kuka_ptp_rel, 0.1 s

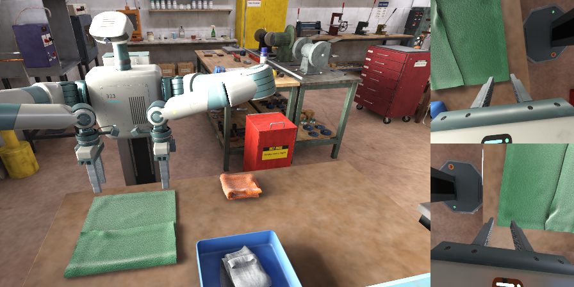R joints 104 30 -99 138 -88 81 20, 408 -97 927, 7 0 -100, 100 -6 7, 48. L joints 110 35 -108 137 92 -75 7, 427 135 926, 7 0 -100, -100 5 -7, 48. Torso joints 643. Base. Camera 1198 167 1499, -86 17 -49, 19 98 0

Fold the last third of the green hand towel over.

R: PTP_REL {A1 -1.82, A2 0.09, A3 -1.32, A4 0.18, A5 -2.68, A6 -0.40, A7 -0.13}
L: PTP_REL {A1 -1.85, A2 -0.34, A3 -1.14, A4 0.31, A5 -2.74, A6 0.51, A7 1.62}
